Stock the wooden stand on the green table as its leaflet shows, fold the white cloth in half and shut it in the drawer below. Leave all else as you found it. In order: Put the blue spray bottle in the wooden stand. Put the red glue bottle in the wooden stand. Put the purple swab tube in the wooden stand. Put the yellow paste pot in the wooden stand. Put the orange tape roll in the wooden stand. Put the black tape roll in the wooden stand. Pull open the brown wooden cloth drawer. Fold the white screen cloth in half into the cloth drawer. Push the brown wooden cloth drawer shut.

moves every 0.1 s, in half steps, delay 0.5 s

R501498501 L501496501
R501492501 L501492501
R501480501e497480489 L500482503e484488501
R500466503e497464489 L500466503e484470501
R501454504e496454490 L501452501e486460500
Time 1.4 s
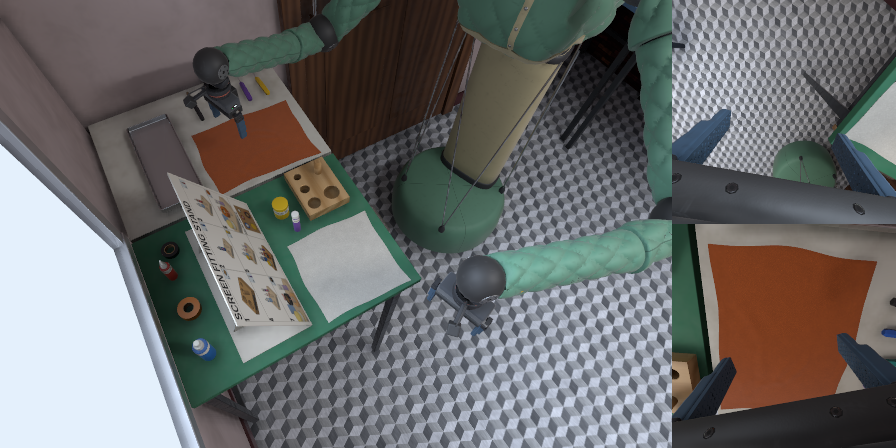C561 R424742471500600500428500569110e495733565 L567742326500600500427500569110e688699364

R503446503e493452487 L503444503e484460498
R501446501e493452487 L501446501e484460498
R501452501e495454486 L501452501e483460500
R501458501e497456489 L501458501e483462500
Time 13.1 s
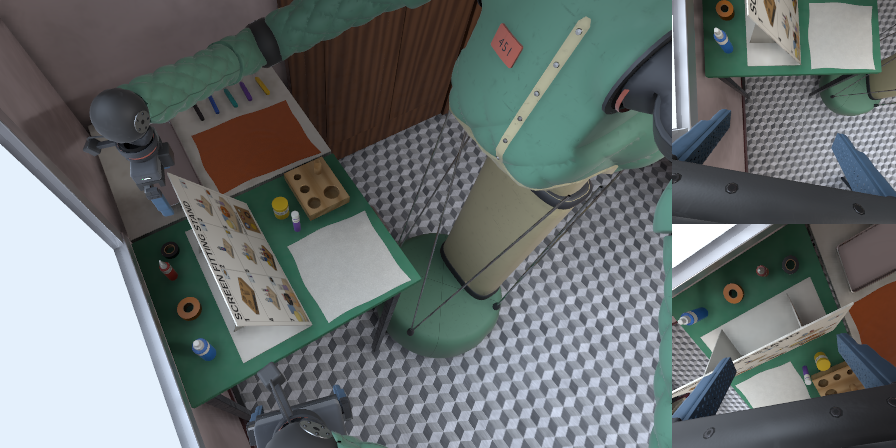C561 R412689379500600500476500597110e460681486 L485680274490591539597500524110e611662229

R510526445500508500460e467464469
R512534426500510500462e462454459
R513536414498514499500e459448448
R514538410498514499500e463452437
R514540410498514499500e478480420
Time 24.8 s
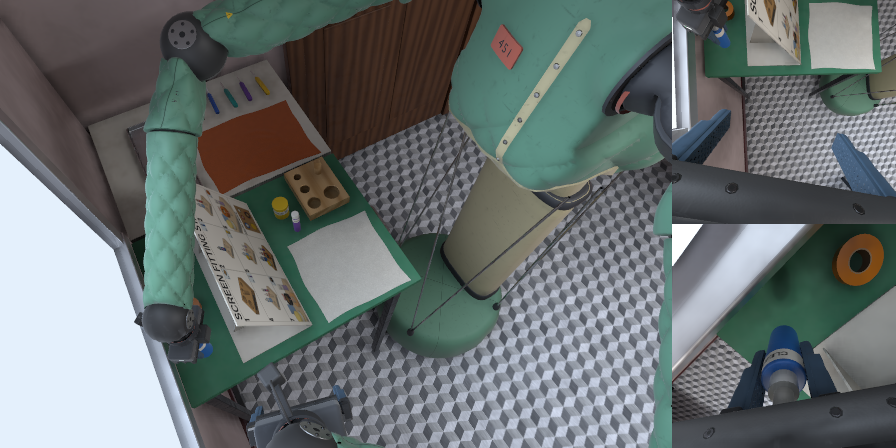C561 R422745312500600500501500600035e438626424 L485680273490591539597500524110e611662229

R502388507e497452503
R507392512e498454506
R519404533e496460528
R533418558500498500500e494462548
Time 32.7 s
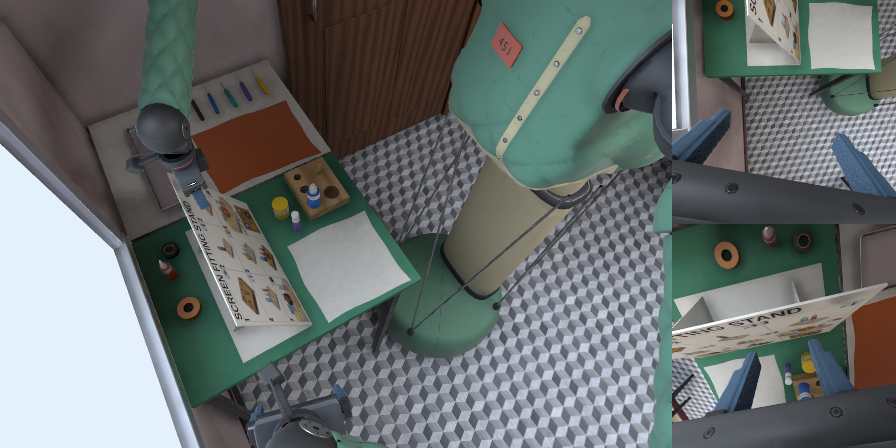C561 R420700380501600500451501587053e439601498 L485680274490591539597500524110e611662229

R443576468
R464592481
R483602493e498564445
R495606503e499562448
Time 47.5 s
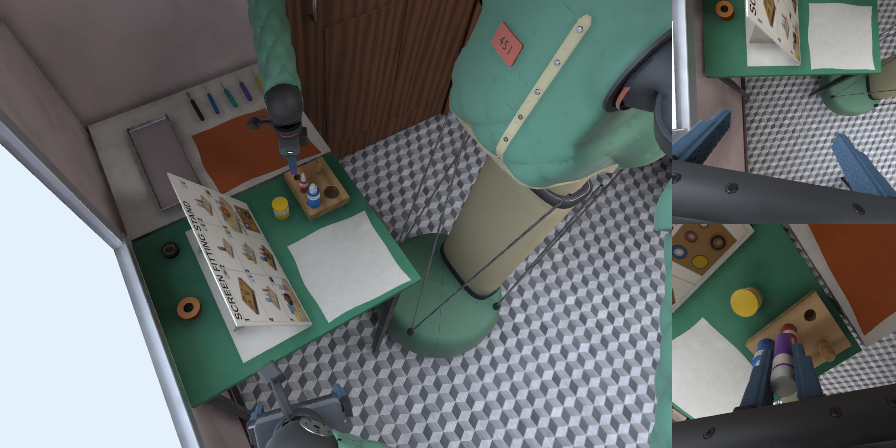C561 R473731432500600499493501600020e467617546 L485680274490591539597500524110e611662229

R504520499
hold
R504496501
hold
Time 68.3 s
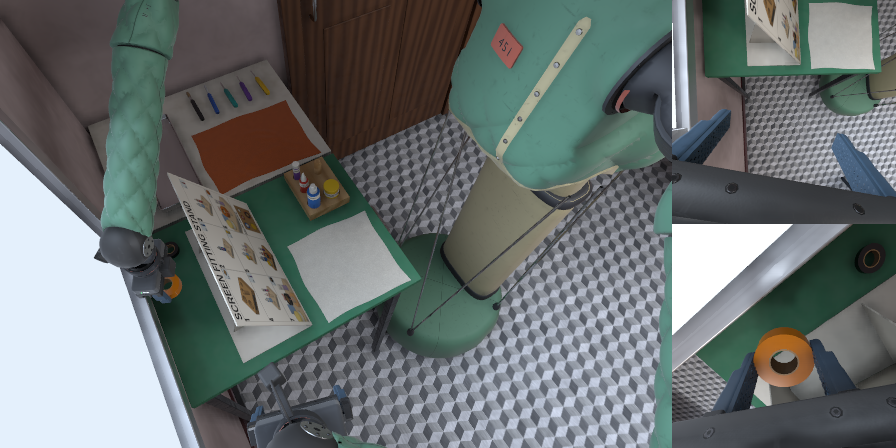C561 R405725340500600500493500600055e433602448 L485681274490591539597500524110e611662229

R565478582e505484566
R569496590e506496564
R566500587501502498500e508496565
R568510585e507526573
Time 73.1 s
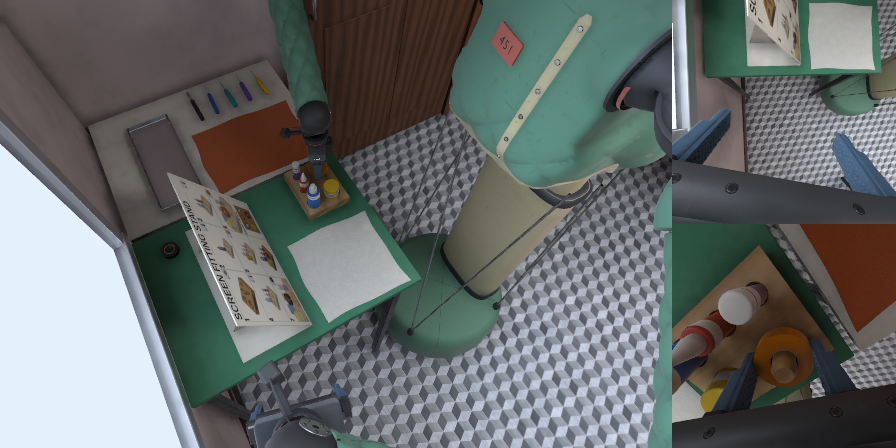C561 R488762444500600500494500600055e468632544 L485680274490591539597500524110e611663229

R502496499500500500519
hold
hold
R502498501
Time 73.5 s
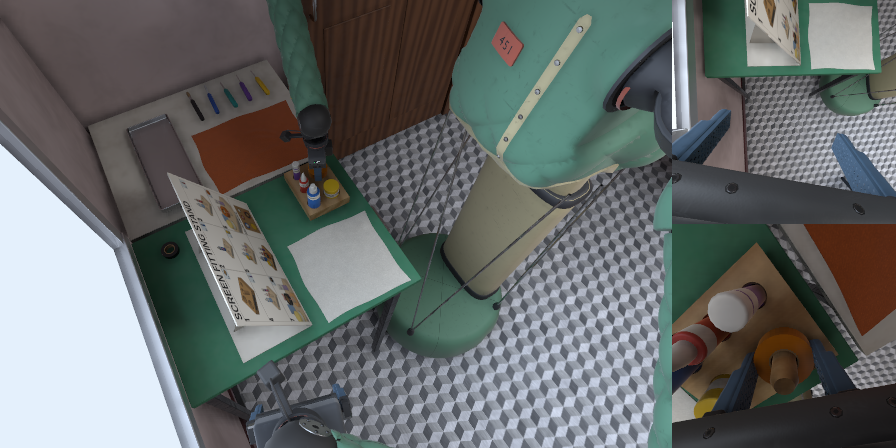C561 R488764445500600500494500600055e468633543 L485680274490591539597500524110e611662229

R502496501
R504480501
R502458501
R500434500e507470517
R499414498e510460522
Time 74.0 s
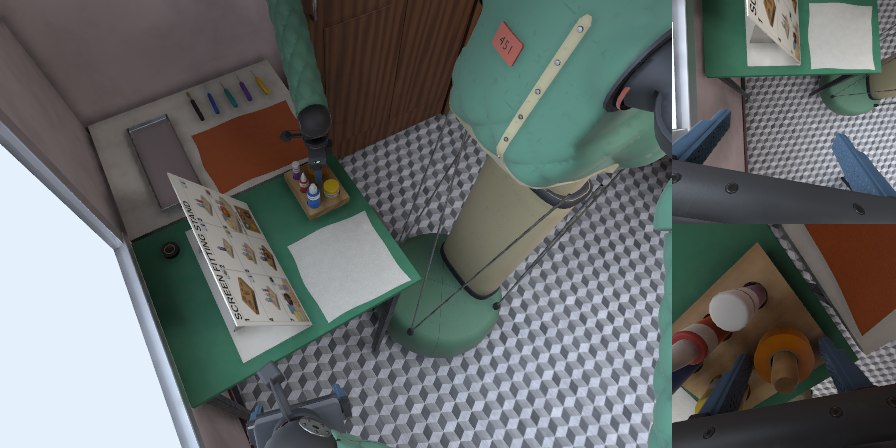C561 R488764444500600500494500600074e468633543 L485680274490591539597500524110e611663229

R483406487e509462519
R465410477500504500500e500466506
R446424465500508500500e484472489
R432436457500508500500
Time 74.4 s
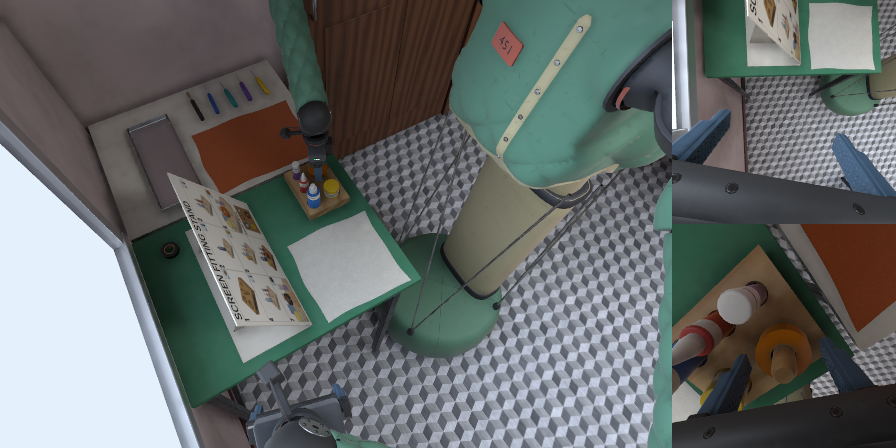C561 R488758445500600500494500600074e470629547 L485680274490591539597500524110e611663229

R425444452500508500500
R425446452502510501500
R426444453500510500500
R424442452500508500500e464484460
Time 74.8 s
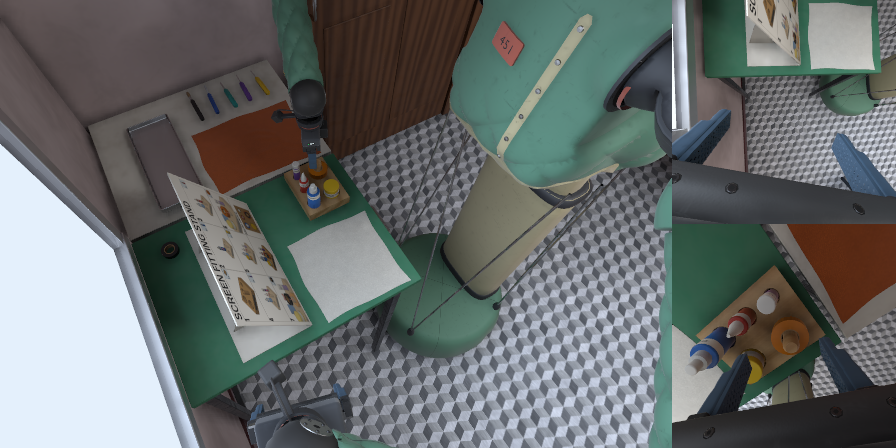C561 R482738441500600500496500600074e471621550 L485680274490591539597500524110e611663229

R428444455500508500500e461478455
R426444453499508502500
R424444452499508502500
R424444452500508500500
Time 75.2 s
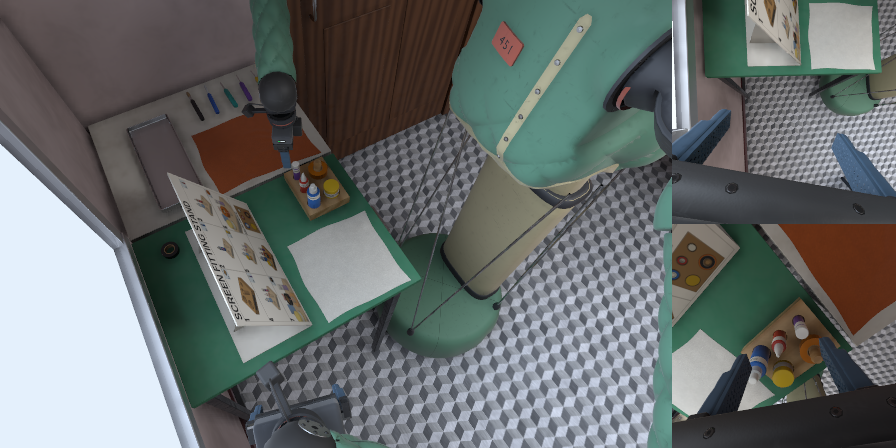C561 R465726430500600500503500600074e466618545 L485680274491591539597500524110e611662229

R424444452500510500500
R424446452499510502500e461486440
R425452452499510502500e461482440
R421456451500508500500e461486436
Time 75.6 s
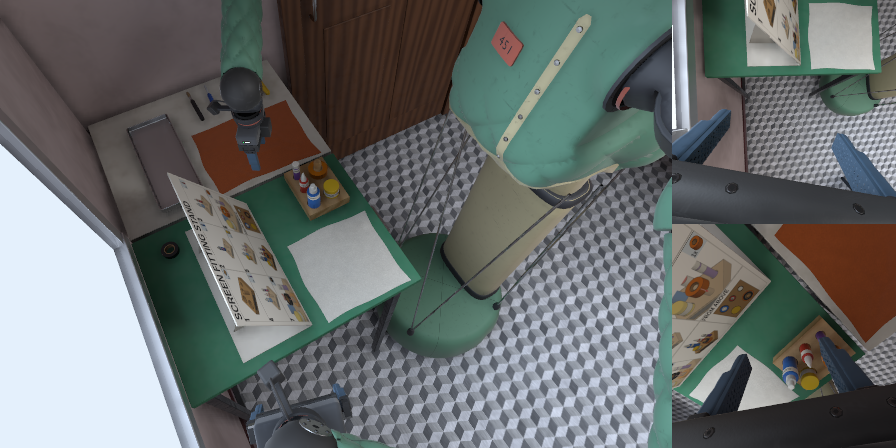C561 R448714420500600500509500600074e459613537 L485680274490591539597500524110e611662229

R419466449500506500500e459494427
R418472446e460494425
R415480448
R414488447
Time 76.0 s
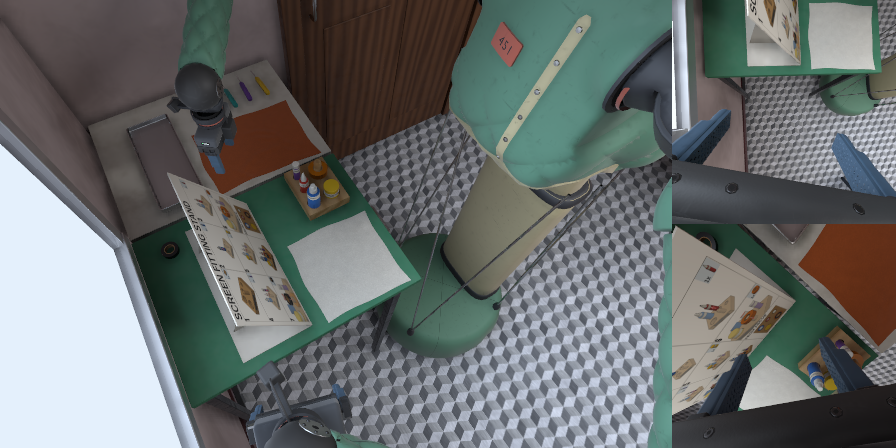C561 R431703410500600499516500599074e453610528 L485680274490591539597500524110e611662229

R415504448
R417518448e466516411
R429544458e470524412
R445566467e477536422
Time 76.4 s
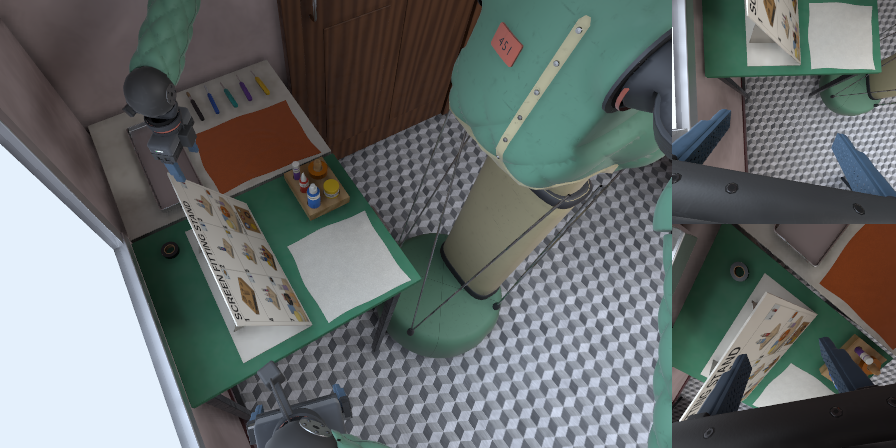C561 R412696398501600500520500598074e445608515 L485680274490591539597500524110e611662229

R466586480e484548435
R486596492e491554447
R496606501e495556455
R501604504
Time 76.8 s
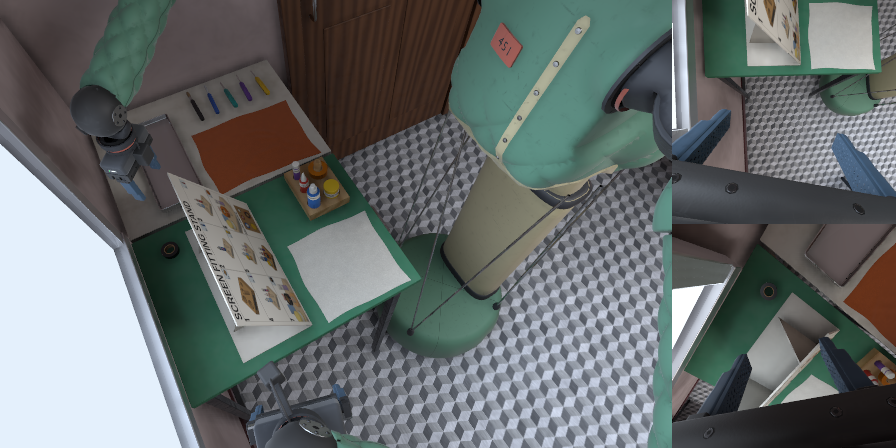C561 R393699386501600500520500598074e439610499 L485680274490591539597500524110e611663229

R505600504
R504590501
R504570501
R502550501e498528464
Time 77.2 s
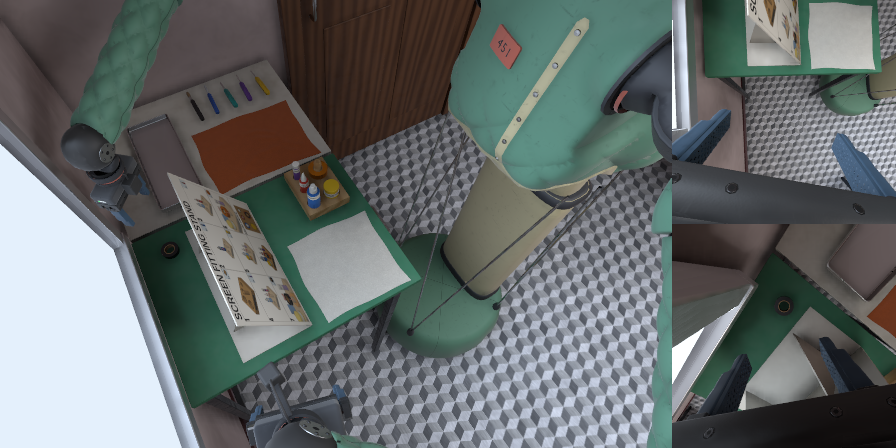C561 R386719382501600500520500598074e437620490 L485680274490591539597500524110e611662229

R501522502e498514472
Re499516477
hold
hold
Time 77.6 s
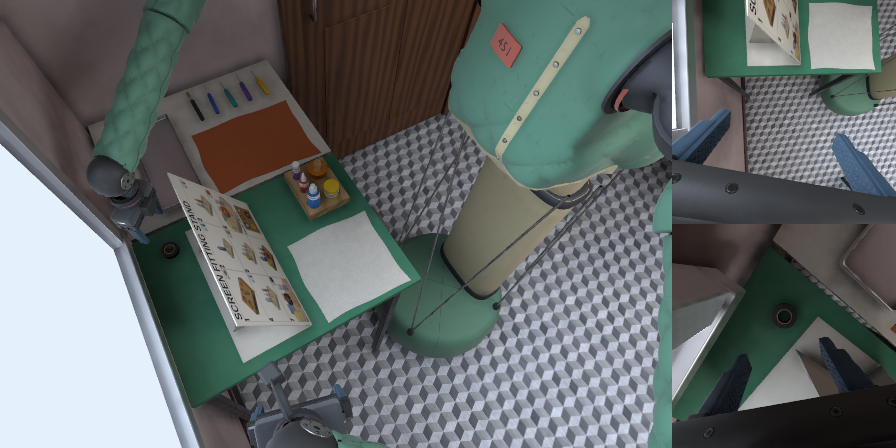C561 R386740382501600500520500598074e438631485 L485680274490591539597500524110e611662229

hold
hold
hold
R499496502
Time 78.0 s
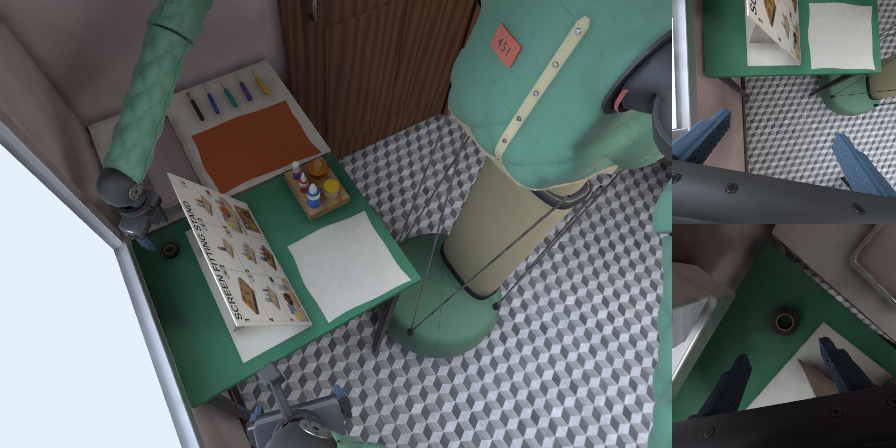C561 R386745382500600500520500598074e438631484 L485680274490591539597500524110e611662229

hold
hold
hold
R504498501e493496473
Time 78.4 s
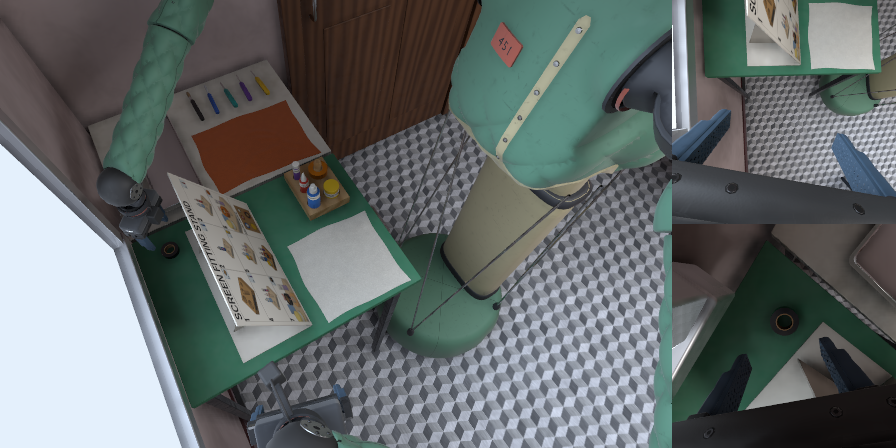C561 R386745382500600500520500598074e438631484 L485680274490591539597500524110e611662229

Re487474461
Re483458451
Re484454449
Re485454445
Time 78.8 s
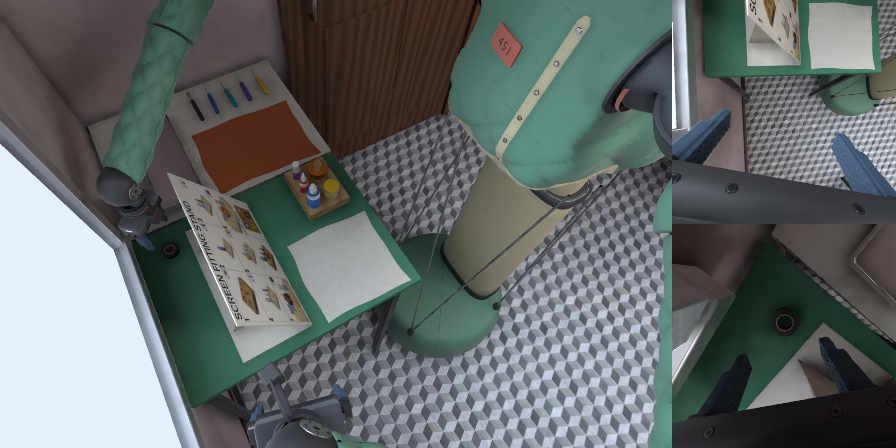C561 R386745382500600500520500598074e438631484 L485680274490591539597500524110e611662229

Re488458444
Re490460443
Re491462439
Re492466435
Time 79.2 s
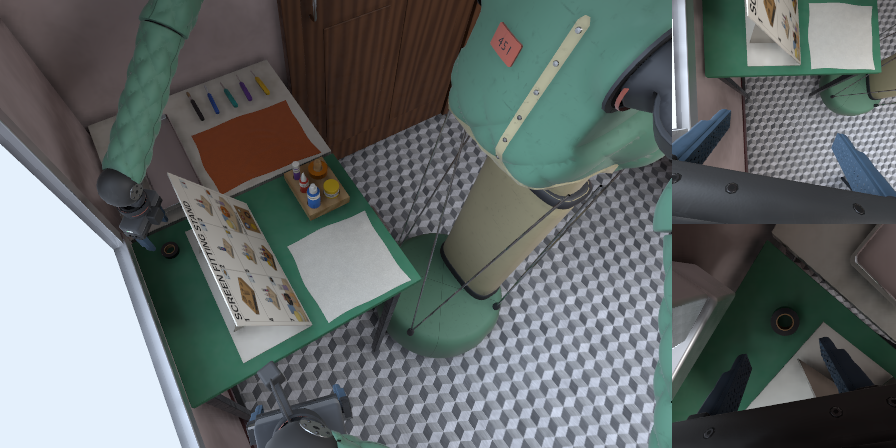C561 R386745382500600499520501598074e435621479 L485680274490591539597500524110e611662229

Re493466431
Re497470432 Le484502504
Re499474433
Re500486444
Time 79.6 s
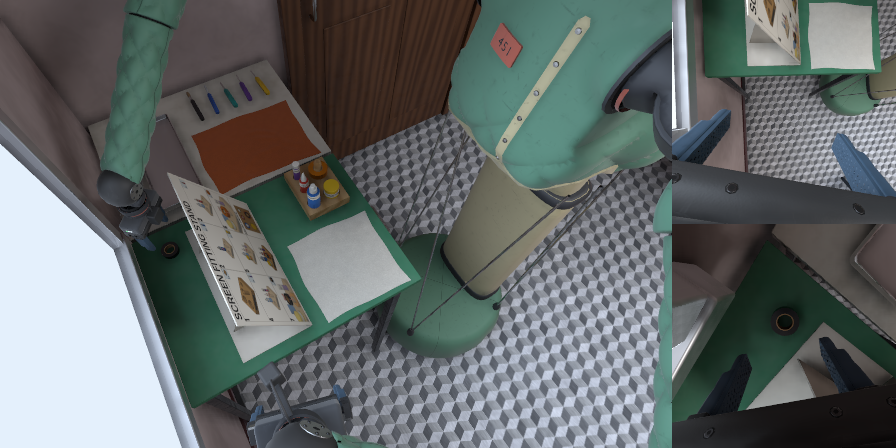C561 R386745382500600499520501598074e433609470 L485680274490591539597500524110e611662229

hold
hold
hold
R499510504e498540493
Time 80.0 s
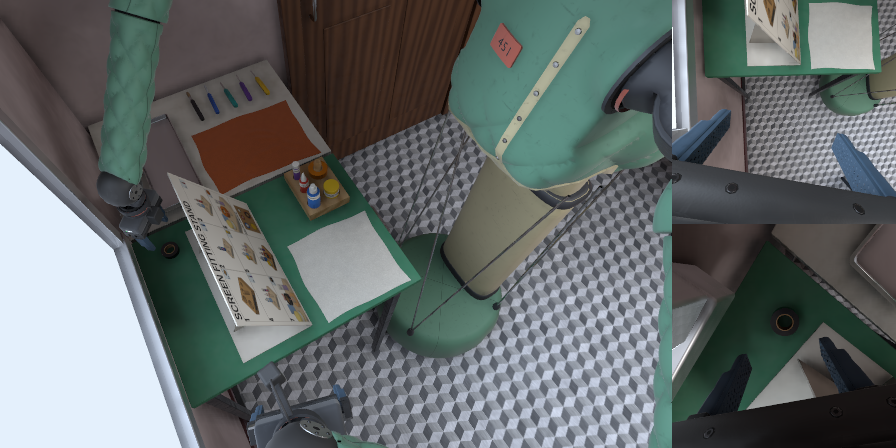C561 R386745382500600499520501598074e433597458 L485680274490591539597500524110e611662229

R499528504e498564501
R501548504e499590510 Le482512505
R498562506e502608515
R496568507e505614510
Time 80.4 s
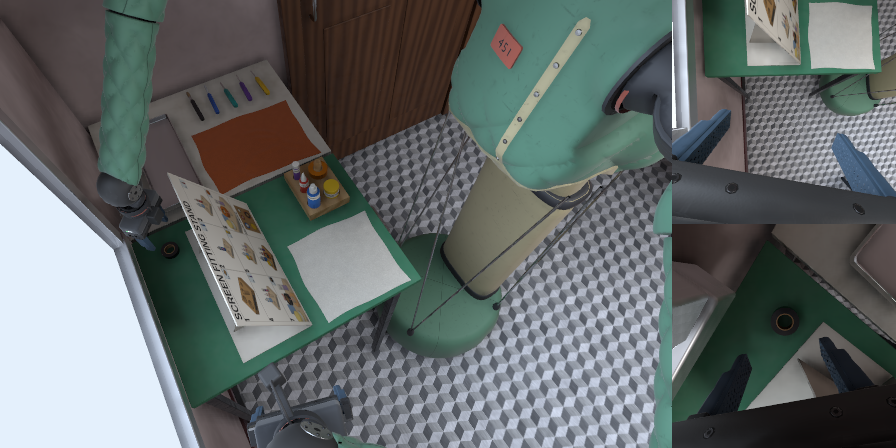C561 R386745382500600500520500598074e433595456 L485680274490591539597500524110e611662229

R500574508e510614503
R500560506e512600502
R501544502e512582495
R502530501e511564491
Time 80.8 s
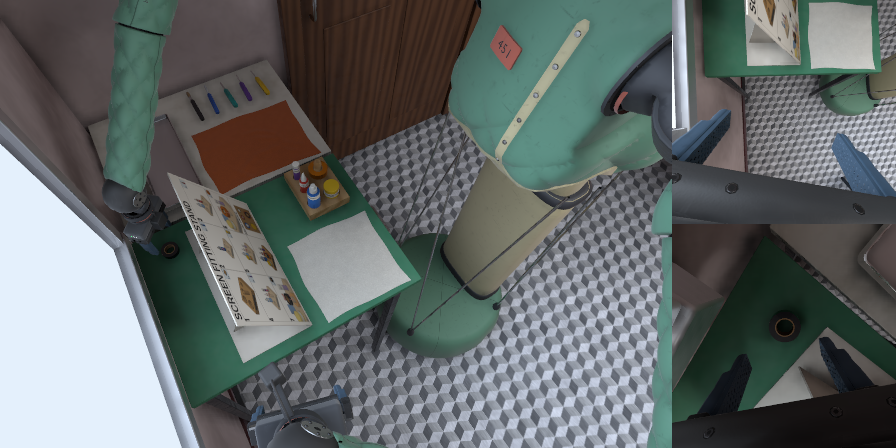C561 R385755382500600500520500598074e432609460 L485680273490591539597500524110e611663229

R502522501e510552488
R501510502e505536483
Re503524482
hold
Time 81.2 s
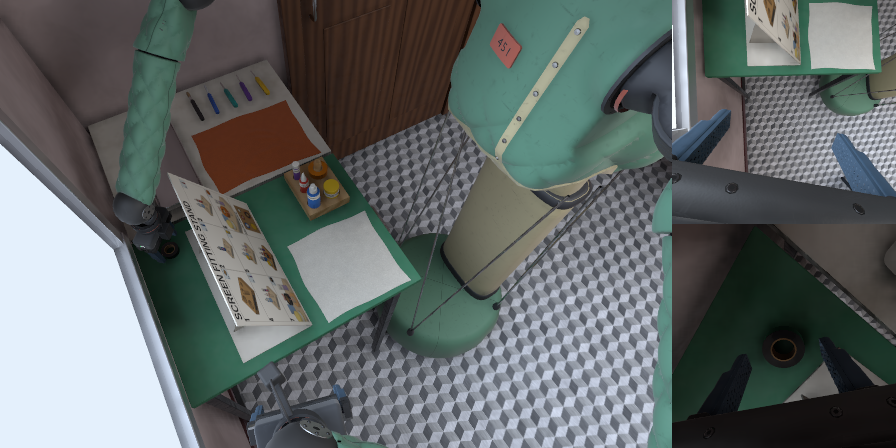C561 R385769383501600500520500598074e434626463 L485680274490591539597500524110e611662229

hold
R503496503500500500460
R503496503500500500460
R502498501500500500460
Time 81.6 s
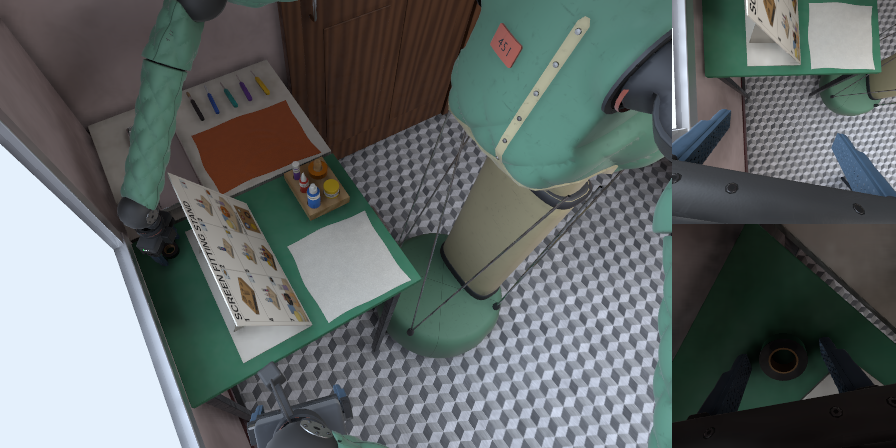C561 R385772383500600500520500598074e435631464 L485680274490591539597500524110e611662229

R502498501499500502460
R501498502499500502490
R501498502500500500490
R501494502500500500490
R501476502e502518501
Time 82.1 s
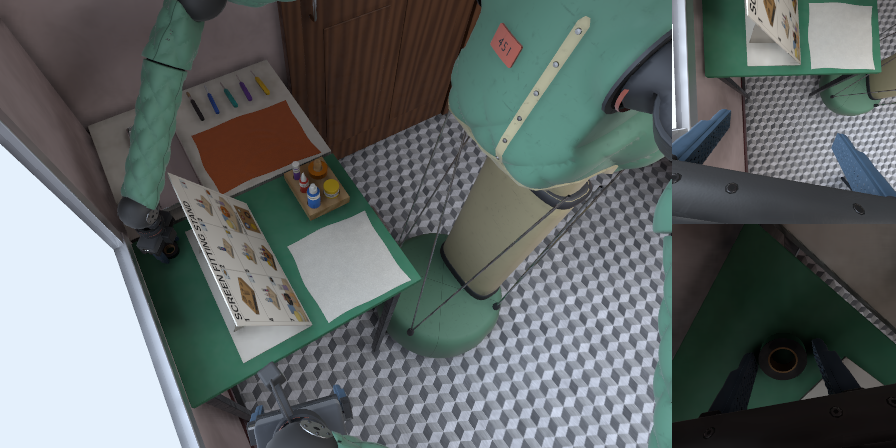C561 R385772383500600500520500598046e435631464 L485680274490591539597500524110e611662229

R501454502e502508515
R501426502500500500500e497486516
R502404501e495462517
R501394502e495454517
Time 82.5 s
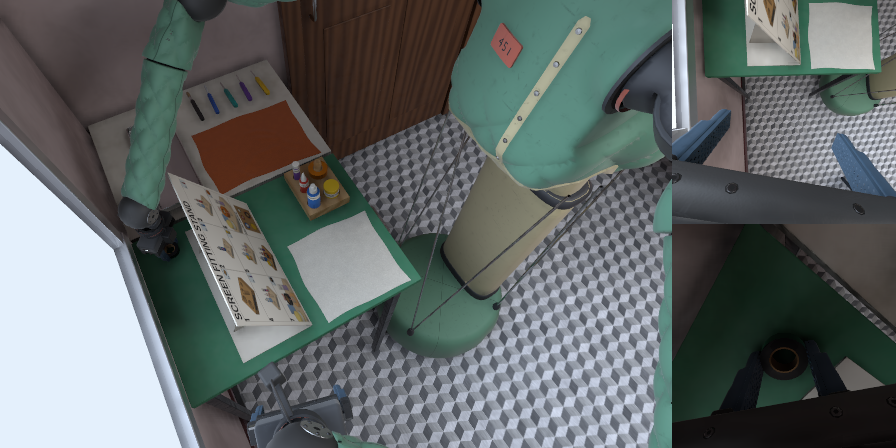C561 R385772383500600499520501598046e435631464 L485680274490591539597500524110e611662229

R502390501e495454515
R502386501e497448516
R502390501e498452512
R501388502e499452510
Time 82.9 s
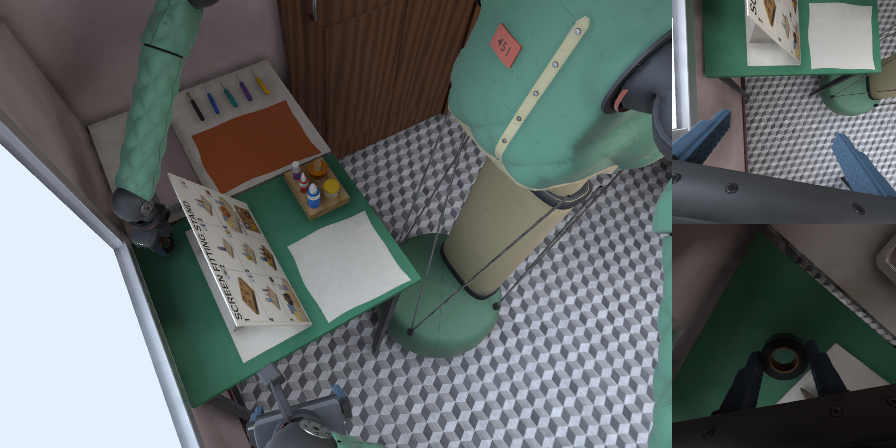C561 R385757383499600499520501598046e435624472 L485680274490591539597500524110e611662229

R501388502
R503390503
R511394505501498498500e504460514
R530402517501494498500e506458521
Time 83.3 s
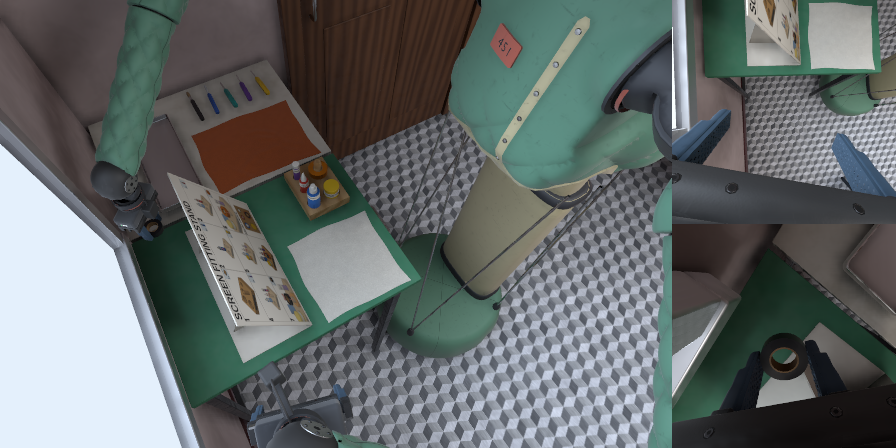C561 R385734383499600499520501598046e435610480 L485680274490591539597500524110e611662229

R553418531500488500500e512462537
R576452548502484501500
R588476555502482499500
R592496557501480498500e518500551
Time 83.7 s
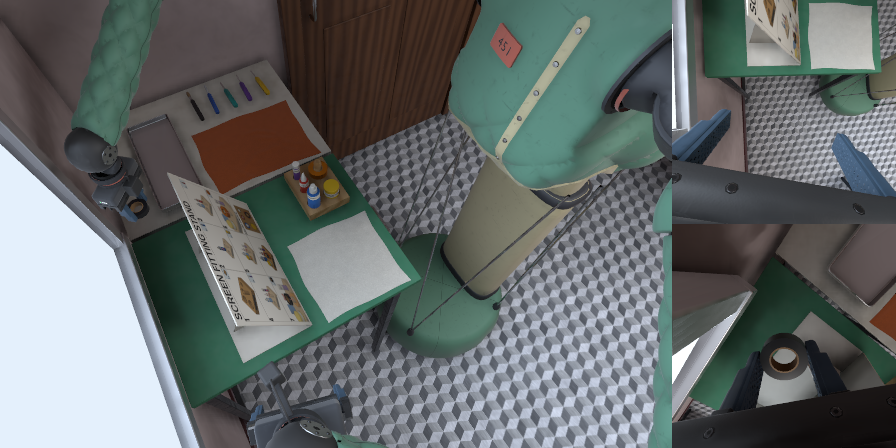C561 R386710384500600499519501598046e436599488 L485680274490591539597500524110e611662229

R594506557501480498500e519504549
R592514557501482498500e519508548
R590524554500486500500e521520550
R593532553500490500500e523546555
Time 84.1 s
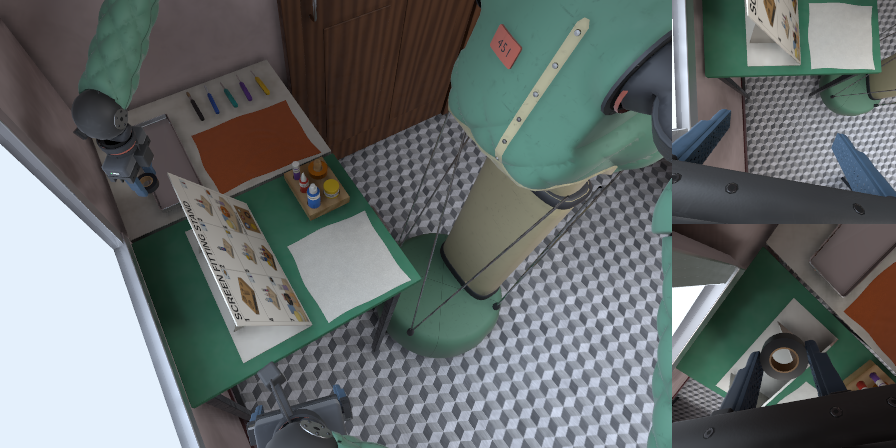C561 R400698392499600500508500600046e441592502 L485680274490591539597500524110e611663229

R591538552e522550546
R586546553e519538535
R583550550e517530532
R582552547e515528525
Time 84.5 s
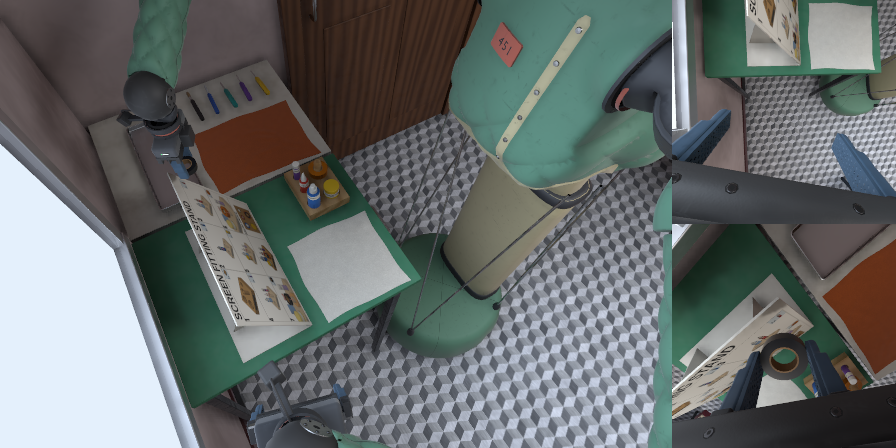C561 R420702405499600500495500600046e447593517 L485680274490591539597500524110e611663229

R582554547e514526523
R582552547e515524521
R583554550
R582552547
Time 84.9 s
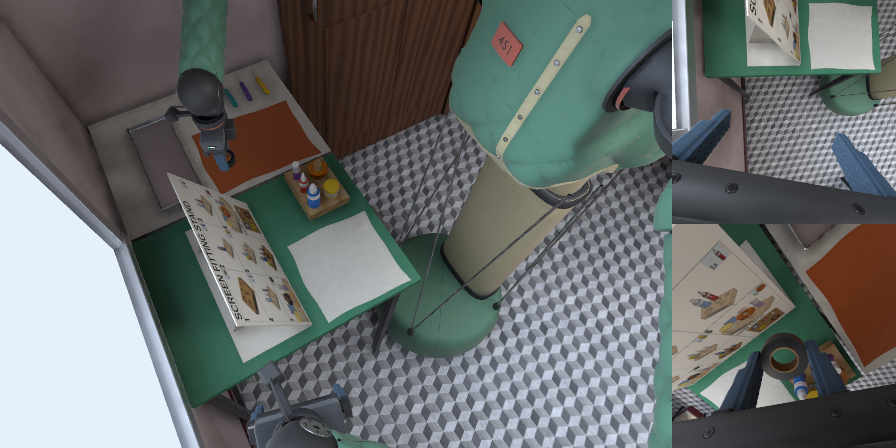C561 R439712416500600500493500600046e453601529 L485680274490591539597500524110e611662229

R582552547
R580552547e512526514
R578552546e511524512
R580550547e512526510
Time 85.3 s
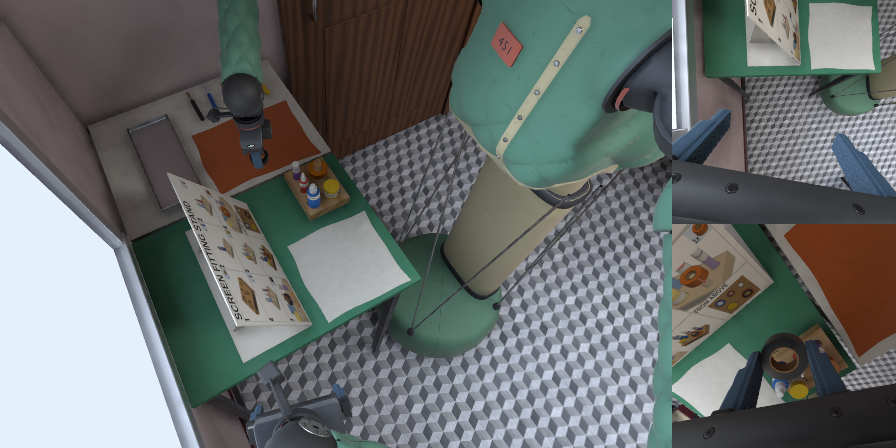C561 R456724426500600500493500600046e459607537 L485680274490591539597500524110e611662229

R575546543
R561538535e514530510
R544528526e515530513
R523512513e507518504
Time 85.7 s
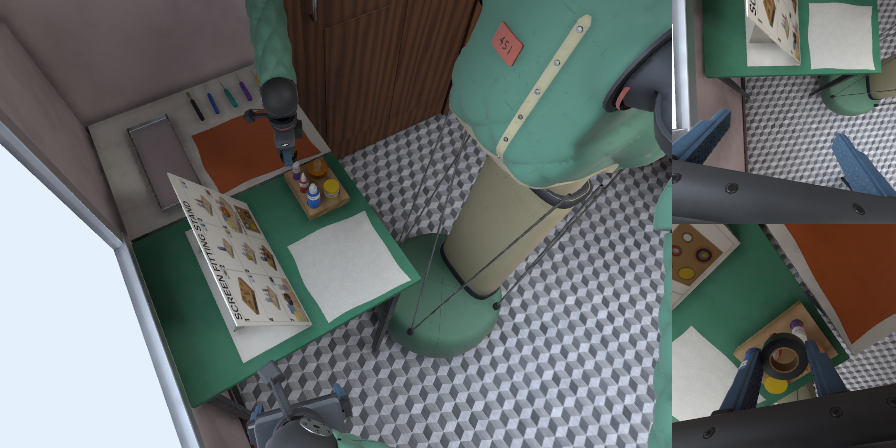C561 R474736437500600500493500600046e464613543 L485680274490591539597500524110e611663229

hold
hold
R502496499
hold
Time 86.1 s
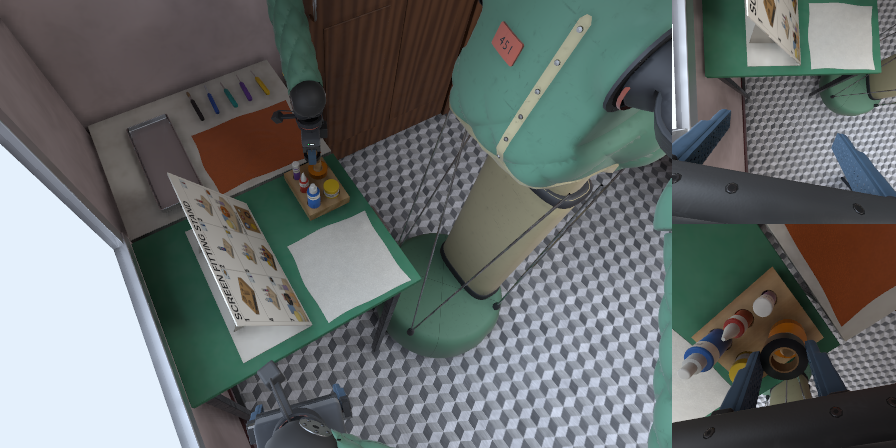C561 R487745445500600500493500600046e468619547 L485680274490591539597500524110e611663229

hold
hold
hold
hold
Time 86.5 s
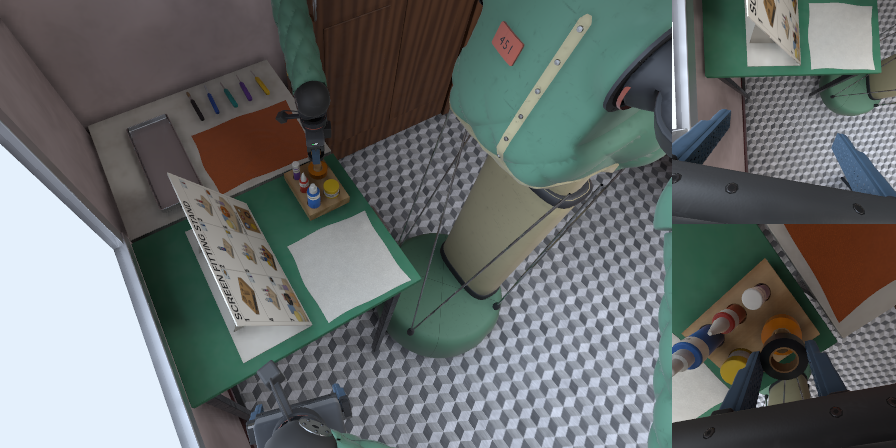C561 R487746445500600500493500600046e469620548 L485680274490591539597500524110e610663229

R506508495
R508520494e487520481
R506526495e495530488
R502528499e502534494
R504532501e500534492
R504536501
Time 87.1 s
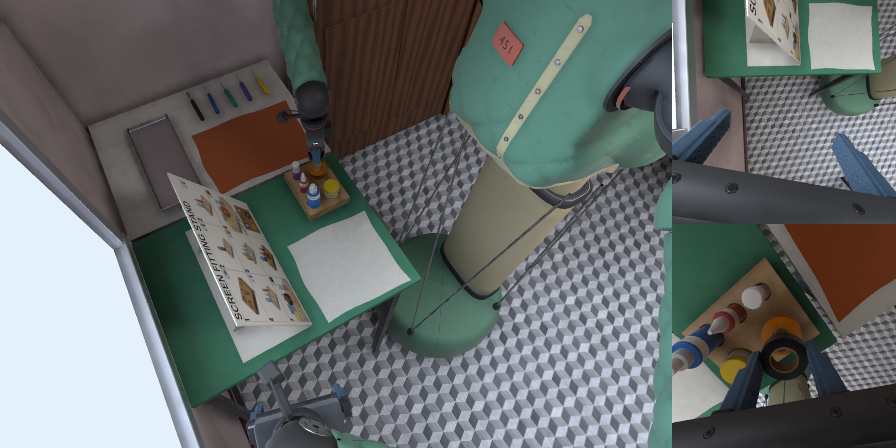C561 R488746445500600500493500600046e468621547 L485680274490591539597500524110e611663229

R502530501
R502520499
R502510499
hold
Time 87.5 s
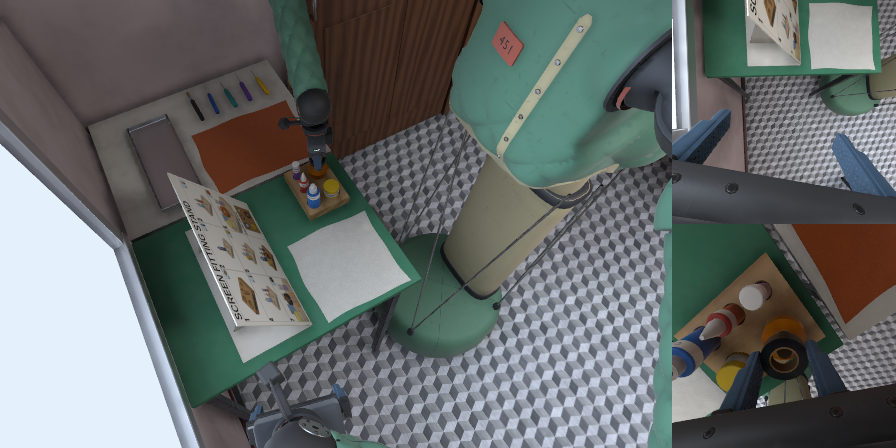C561 R488753444500600500493500600046e469627546 L485680274490591539597500524110e611663229

hold
R502498501500500500511
hold
hold
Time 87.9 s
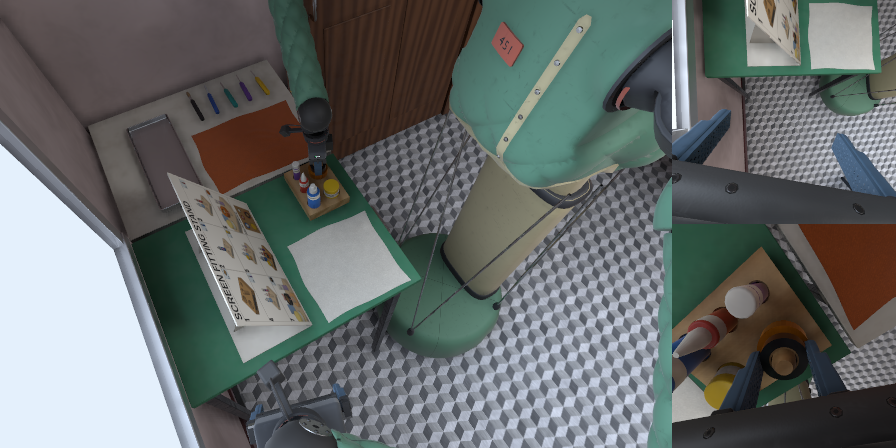C561 R488759444500600500493500600046e468630544 L485680274490591539597500524110e610663229

R502498501
R502494501
R502478501
R502456499
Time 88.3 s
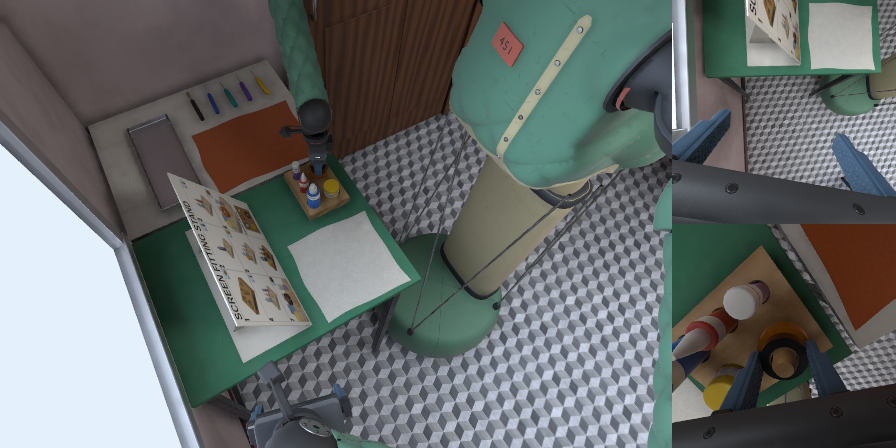C561 R488759444500600500493500600057e468630544 L485680274490591539597500524110e611663229

R504432499
R504418499
R502424501e513468519
R504446501
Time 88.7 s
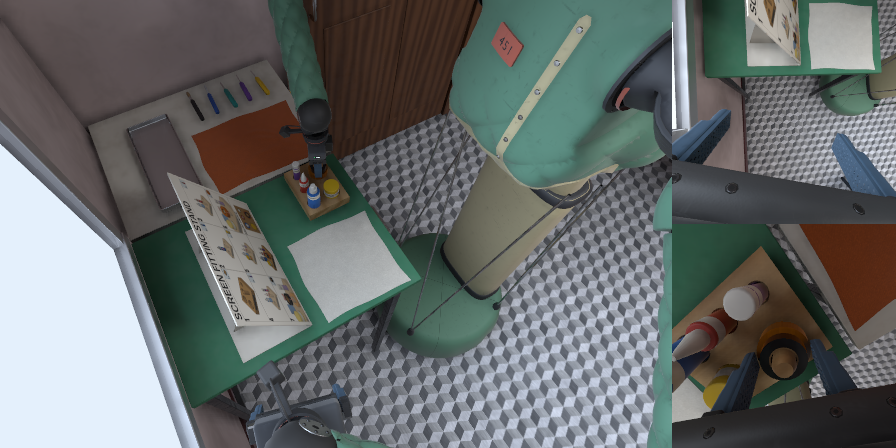C561 R488757444500600500493500600057e468629545 L485680274490591539597500524110e611663229

R502472499
hold
hold
hold
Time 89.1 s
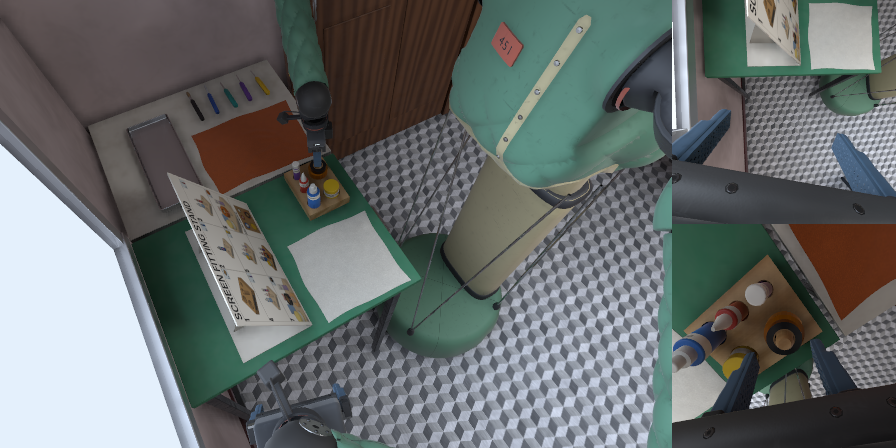C561 R488744444500600500493500600057e472624550 L485680274490591539597500524110e611663229

hold
B494500500
B484500500
B473500500
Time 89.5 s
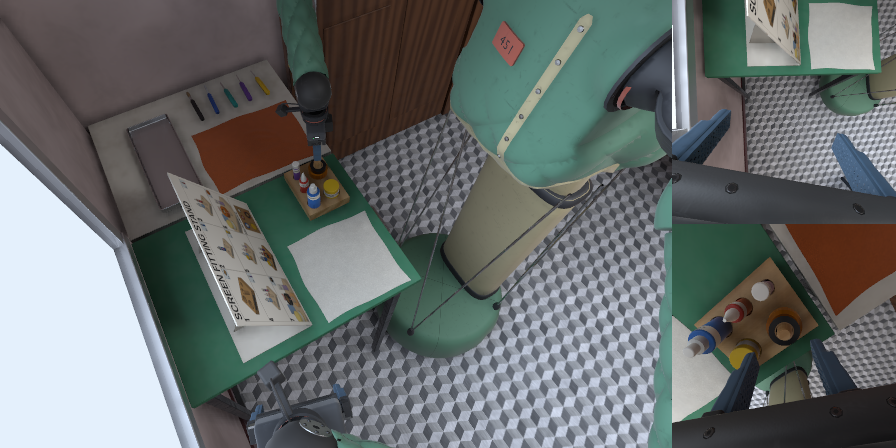C561 R488739444500600500493500600057e474621553 L485680274490591539597500524110e610663229

B462500500
B452500500
B446500500
B439500500
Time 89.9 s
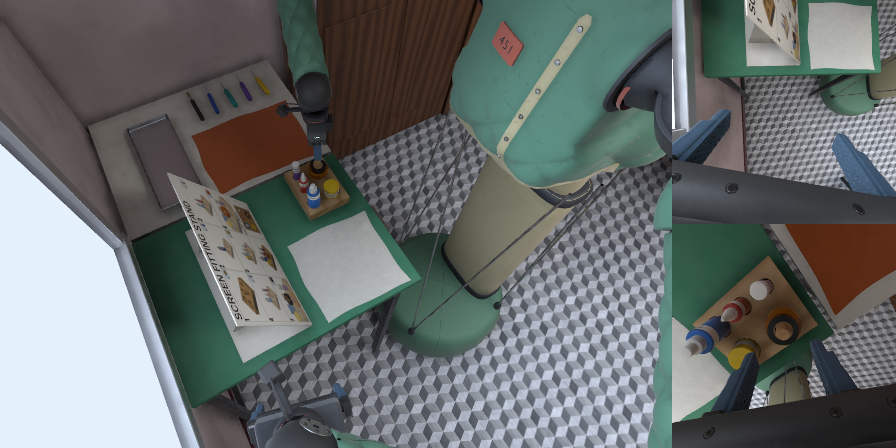C561 R490739445501600500493500600057e477621555 L487681275491591540597499524110e614662231

B437500500
B434500499
B437500499
B440500500
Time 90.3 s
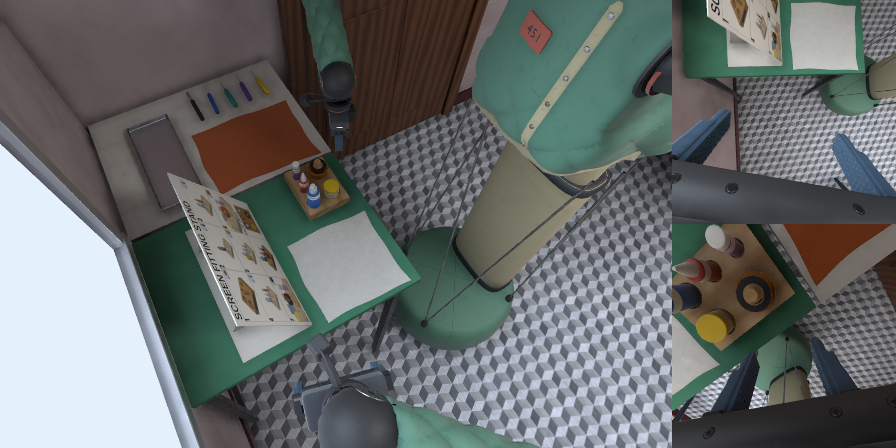C561 R509739456500600500493500600057e495621565 L506680285490591539597500524110e632662240

B446500500
B452500500
B460500500
B472500500
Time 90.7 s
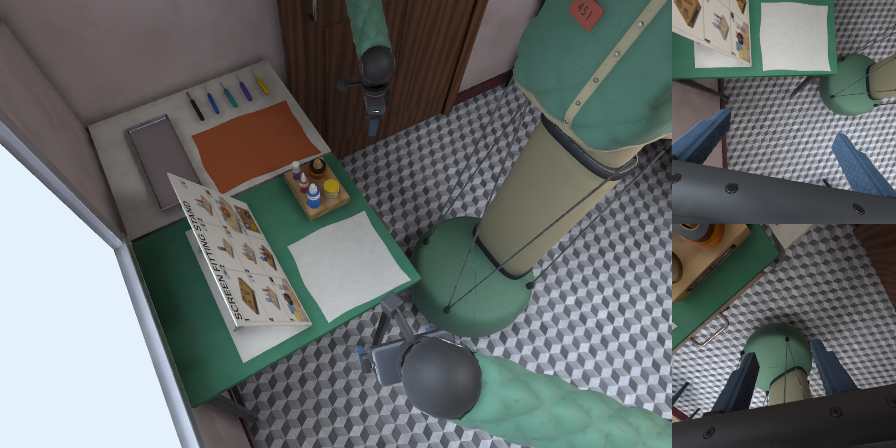C561 R534739469500600500493500600057e519621578 L530680299490591539597500524110e655663254

B482500500
hold
hold
hold
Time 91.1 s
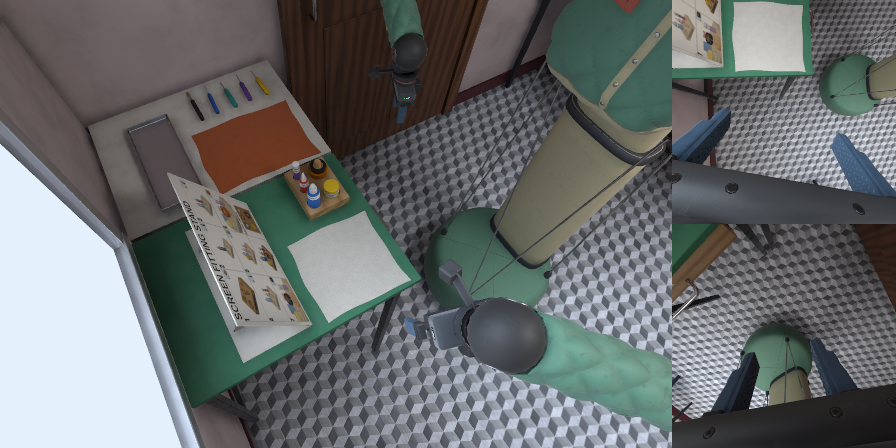C561 R552739479500600500493500600057e537621587 L549680309490591539597500524110e673663264

hold
hold
hold
hold
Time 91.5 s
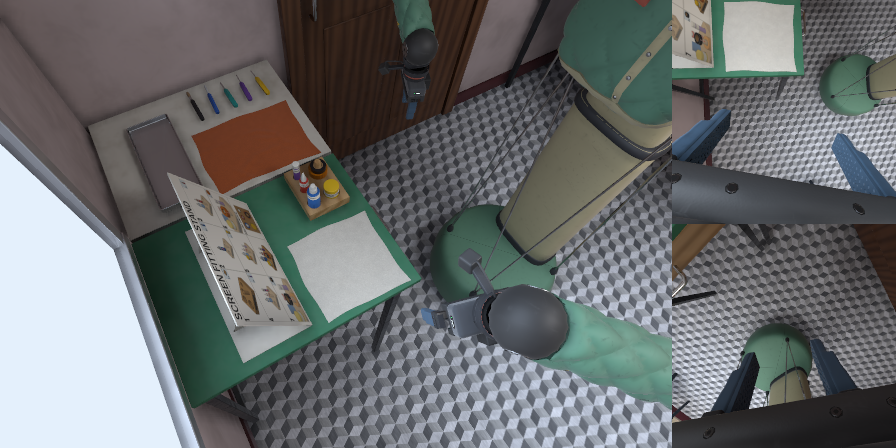C561 R555739481500600500493500600057e541621589 L552681311491591539597500524110e677663266

hold
hold
hold
R502502492501492502469
